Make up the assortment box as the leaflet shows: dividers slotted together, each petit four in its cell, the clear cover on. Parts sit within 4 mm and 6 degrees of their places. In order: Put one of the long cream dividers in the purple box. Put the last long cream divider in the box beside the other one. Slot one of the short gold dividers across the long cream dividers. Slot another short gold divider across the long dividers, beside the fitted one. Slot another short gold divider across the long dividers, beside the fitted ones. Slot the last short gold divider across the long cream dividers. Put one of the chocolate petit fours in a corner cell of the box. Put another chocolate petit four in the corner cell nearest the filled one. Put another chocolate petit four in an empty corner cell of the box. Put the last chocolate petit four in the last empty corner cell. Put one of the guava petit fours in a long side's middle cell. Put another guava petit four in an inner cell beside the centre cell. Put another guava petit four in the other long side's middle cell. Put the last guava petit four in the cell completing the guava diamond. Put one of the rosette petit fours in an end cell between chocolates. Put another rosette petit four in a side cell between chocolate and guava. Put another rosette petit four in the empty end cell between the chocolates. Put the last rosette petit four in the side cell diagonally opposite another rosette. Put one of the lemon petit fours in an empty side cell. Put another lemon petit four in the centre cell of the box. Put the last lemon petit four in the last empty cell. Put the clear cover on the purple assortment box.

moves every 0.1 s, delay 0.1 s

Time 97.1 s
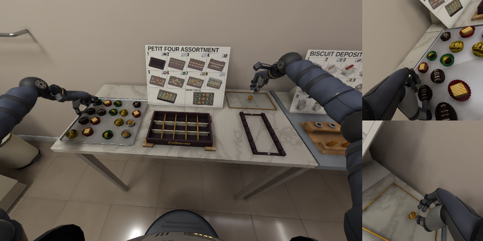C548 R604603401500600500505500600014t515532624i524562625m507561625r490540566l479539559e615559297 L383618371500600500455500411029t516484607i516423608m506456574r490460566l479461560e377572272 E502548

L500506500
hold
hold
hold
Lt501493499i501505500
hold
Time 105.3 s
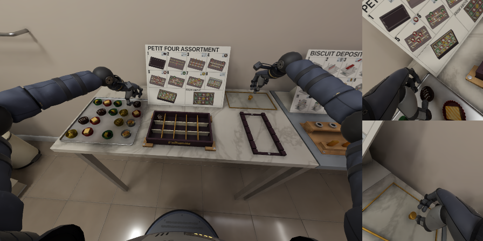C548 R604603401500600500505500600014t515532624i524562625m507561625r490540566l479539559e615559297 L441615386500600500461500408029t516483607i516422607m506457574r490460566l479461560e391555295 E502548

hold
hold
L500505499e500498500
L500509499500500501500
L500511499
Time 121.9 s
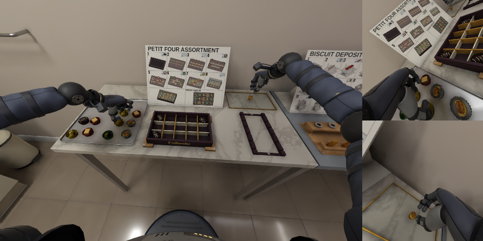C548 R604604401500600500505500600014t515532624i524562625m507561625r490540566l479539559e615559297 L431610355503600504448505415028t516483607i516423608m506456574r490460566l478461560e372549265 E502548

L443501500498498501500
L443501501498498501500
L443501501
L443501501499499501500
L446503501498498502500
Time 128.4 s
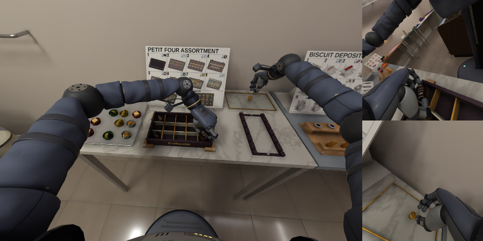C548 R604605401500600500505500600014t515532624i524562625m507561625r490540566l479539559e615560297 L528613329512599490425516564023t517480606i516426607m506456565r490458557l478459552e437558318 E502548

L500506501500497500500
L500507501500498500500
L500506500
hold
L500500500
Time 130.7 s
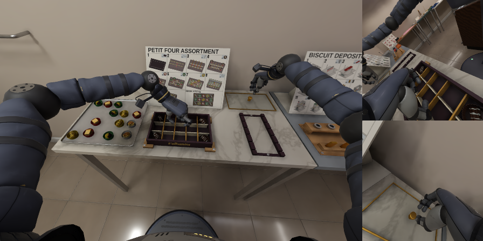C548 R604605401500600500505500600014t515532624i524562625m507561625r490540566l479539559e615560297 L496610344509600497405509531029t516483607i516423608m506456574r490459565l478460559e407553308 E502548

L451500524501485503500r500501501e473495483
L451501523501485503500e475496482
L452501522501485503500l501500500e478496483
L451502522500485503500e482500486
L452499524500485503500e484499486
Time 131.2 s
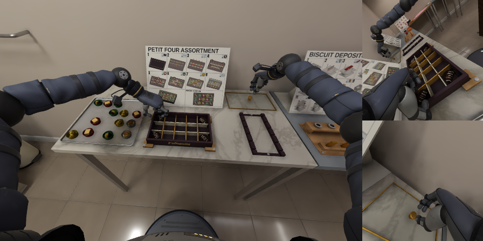C548 R604604401500600500505500600014t515532624i524562625m507561625r490540566l479539559e615559297 L470610356505600500400505504029t516483607i516423608m506456574r490460566l479461559e395550298 E502548

L452503522500485503500e487498488
L456505521500486502500
L462507519500488502500
L475512511500492502500
L490514504
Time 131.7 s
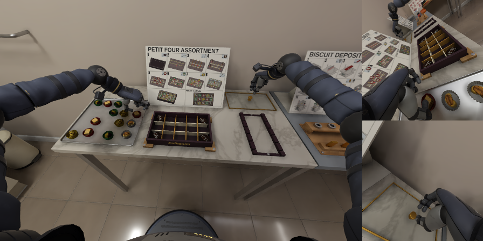C548 R604604401500600500505500600014t515532624i524562625m507561625r490540566l479539559e615560297 L447613366501600500402501479029t516483607i516423608m506456574r490460566l479461559e390552294 E502548

L498510501
hold
hold
hold
hold
L501505500
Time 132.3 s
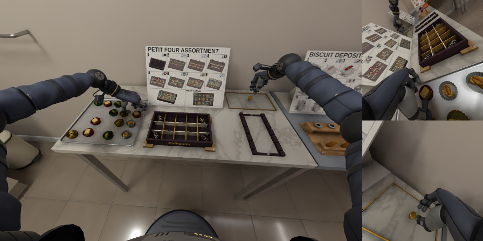C548 R604604401500600500505500600014t515532624i524562625m507561625r490540566l479539559e615560297 L445616367500600500403500478029t516483607i516423608m506456574r490460566l479461559e390553294 E502548

L501510499
L500511499
L500509500
L500506500
hold
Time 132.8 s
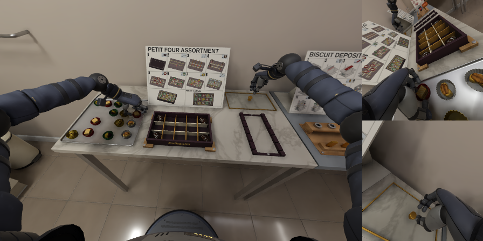C548 R604604401500600500505500600014t515532624i524562625m507561625r490540566l479539559e615560297 L446621367500600500402500478029t516483607i516423608m506456574r490460566l479461559e390555294 E502548

L500500500
hold
Lt500496500i500504500
Lt500495500i500505500
Li500505500
Lt500500499i500501500
Lt500498499i500503499m500500498r500500498l500500499
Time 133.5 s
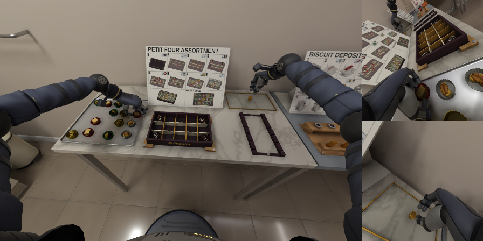C548 R604604401500600500505500600014t515532624i524562625m507561625r490540566l479539559e615560297 L445621367500600500402500478025t516481607i516426608m506456574r490460566l479461559e390555294 E502548

Lt500497499m500500497r500500497l500500497
Lt500496499i500504498m500500497r500500497l501500497
Li501504499m500500497r500500497
L500498500m500500497r500500497l501499498
L499491500m500500497l500500498
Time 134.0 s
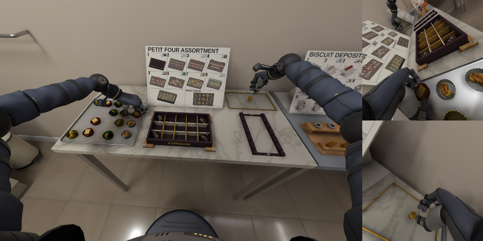C548 R604604401500600500505500600014t515532624i524562625m507561625r490540566l479539559e615560297 L445621367500600500402500478024t516480606i517426607m506456570r490460562l479461556e390555294 E502548

Re500500500 L501482500m500500497r500500497l500500498e499489499
L510472498e501483501
L521468495499502500500m500500497r500499498l500499498
L535478493499503500500
L546491491500504500500
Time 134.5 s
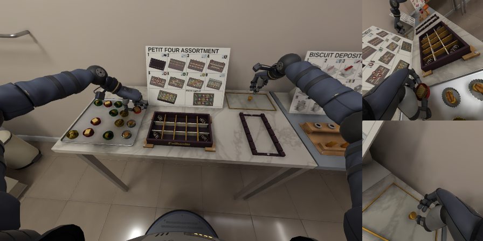C548 R604604401500600500505500600014t515532624i524562625m507561625r490540566l479539559e615560297 L451610366500600500402500479024t516480606i517426608m506456565r490459558l479460553e392549296 E502548

L551499490500504500500t501497500m500499499r500499499l500499499e517494514
L552499490500504500500e520494516
L552499490500504500500e523495517
L552499490500504499500e525495517
L551500490500504500500
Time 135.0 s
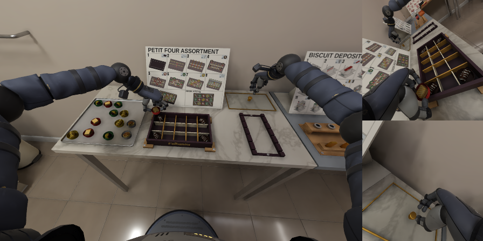C548 R604605401500600500505500600014t515532624i524562625m507561625r490540566l479539559e615560297 L478609361500600500401500487024t517480607i517426608m506455564r490458557l478459552e403547305 E502548

L551499490501504500500
L547503490501503500500
L540507492500503499500e526499512
L524511495e517504508
L509513499e506507503
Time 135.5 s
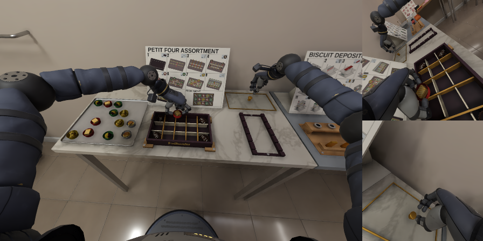C548 R604605401500600500505500600014t515532624i524562625m507561625r490540566l479539559e615560297 L503610357500600500400500493024t517480607i517426608m506455564r490458557l478459552e417546312 E502548

L500510500
hold
hold
hold
L500502500500499500500
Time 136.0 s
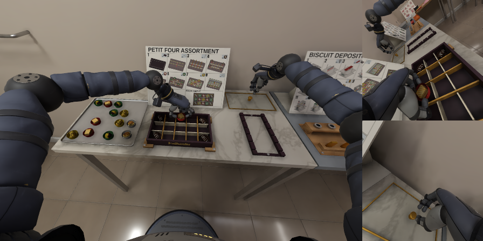C548 R604605401500600500505500600014t515532624i524562625m507561625r490540566l479539559e615560297 L503614356500600500400500493024t517480607i517426608m506455564r490458557l478459552e417548312 E502548

L499505501501497500500
L499507500
L500507500
hold
hold
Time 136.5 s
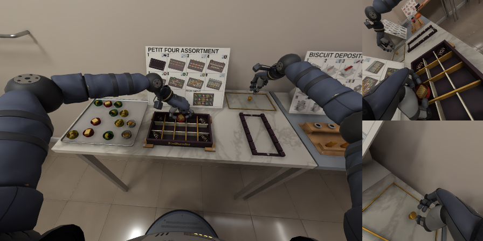C548 R604605401500600500505500600014t515532624i524562625m507561625r490540566l479539559e615560297 L503617357500600501400500490024t517480607i517426608m506455564r490458557l478459552e417549312 E502548

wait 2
Lt500498499i500502499
Lt499500500i500501500
Lt500502500i500499500
Lt498503500i500497500
hold
Lt500502500
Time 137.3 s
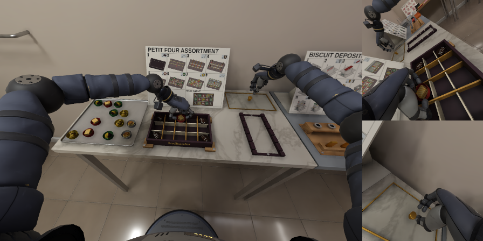C548 R604605401500600500505500600014t515532624i524562625m507561625r490540566l479539559e615560297 L503617357500600501400500490028t516483607i517424608m506455564r490458557l478459552e417549312 E502548

L499495500t501501500m500501505r500502503l501502502
L498486500500499500500m500500506r500501506l501502505
L486481500500496500500m500500506l500501505
L467484499500490500500i499500500m500500505r500500504e472485485
L452491499499486500500m500501504l500500503e464485479
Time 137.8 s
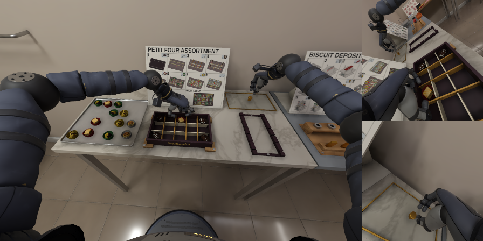C548 R604605401500600500505500600014t515532624i524562625m507561625r490540566l479539559e614560297 L499611357500600501401500486029t516484607i517423608m506456571r490460563l478461557e410545309 E502548

L445497499499484500500r500500502e460489474
L444500499500483500500r500500502e460493471
L444501499500483500500e462496469
L445501499500483500500e467496469
L444501500500483500500
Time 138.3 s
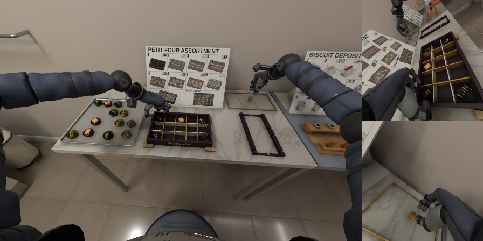C548 R604605401500600500505500600014t515532624i524562625m507561625r490540566l479539559e615560297 L470610356500600501410501457029t516484607i516423608m506457574r490460566l479461559e390541293 E502548

L444501500499483501500
L444501499499484501500
L444501499500484500500
L444501500500483500500e479504467
L444501500500483501500e482503468
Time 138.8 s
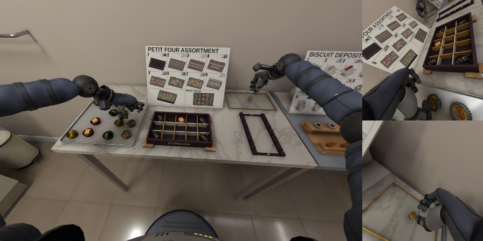C548 R604604401500600500505500600014t515532624i524562625m507561625r490540566l479539559e615560297 L441610355501600500427501431029t516484607i516423608m506457574r490460566l479461559e377543275 E502548

L445500500500483501500
L445501499500483500500
L444501500500483500500
L446503499500484501500
L450506499500485501500
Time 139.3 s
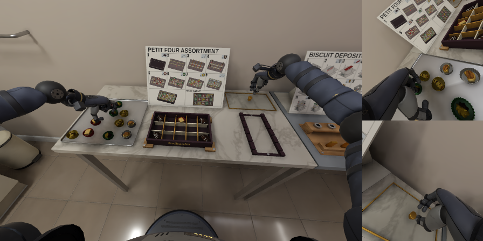C548 R604605401500600500505500600014t515532624i524562625m507561625r490540566l479539559e615560297 L411611354500600501452501412029t516484607i516423608m506457574r490460566l479461559e370548260 E502548

L462510500500489500500
L480514500500494500500
L493513501
L499507500
hold
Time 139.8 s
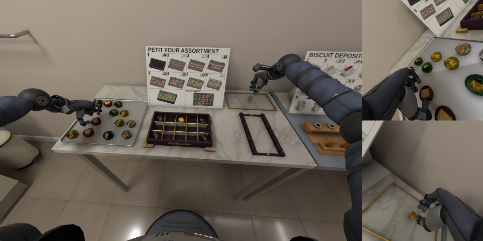C548 R604605401500600500505500600014t515532624i524562625m507561625r490540566l479539559e615560297 L397617354500600500465500406029t516484607i516423608m506457574r490460566l479461559e369550257 E502548

hold
hold
L500505500499499500500
L501509499
L501511499
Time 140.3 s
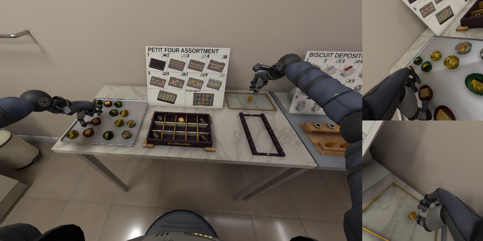C548 R604605401500600500505500600014t515532624i524562625m507561625r490540566l479539559e615560297 L398619354500600500465500406029t516484607i516423608m506457574r490460566l479461559e369550257 E502548

L500510500
L500506500
hold
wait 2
Lt501495500i501505500
hold
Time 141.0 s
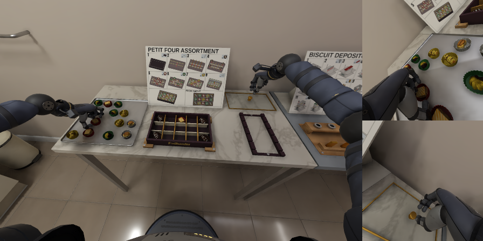C548 R604605401500600500505500600014t515532624i524562625m507561625r490540566l479539559e615560297 L398621354500600500465500406029t516484607i516423608m506457574r490460566l479461559e370551258 E502548

Li500505500
Lt499500499i500501499
Lt499497499i500503499m500500498r500500498l500500499
Lm500500497r500500497l501500497
Lt500496499i500504499m500500497
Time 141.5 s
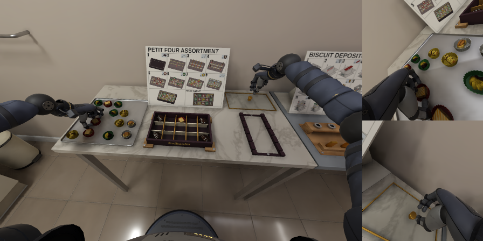C548 R604605401500600500505500600014t515532624i524562625m507561625r490540566l479539559e615560297 L398621354500600500465500406024t516481607i516426607m506457573r490460565l478461559e370551258 E502548

L499500500t501496499i501504499m500500497r500500497l501499497
L499494500m500500497r500500497
L500484500m500500497r500500497l500500498
L508474499500501500500m500500497r500500497l500500498
L521469497500503500500
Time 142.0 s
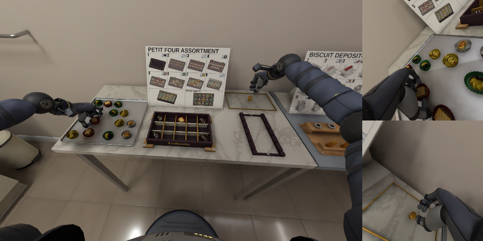C548 R604605401500600500505500600014t515532624i524562625m507561625r490540566l479539559e615560297 L398617354500600500465500406024t517480606i517426608m506456568r491460560l479460554e369550256 E502548

L537474495500504500500m500499498r499499498l500499498
L549486494500505500500
L556497494500506500500e506491517
L558500494500507500500m500500499r500498499e508489522
L558499493500507500500e511489526
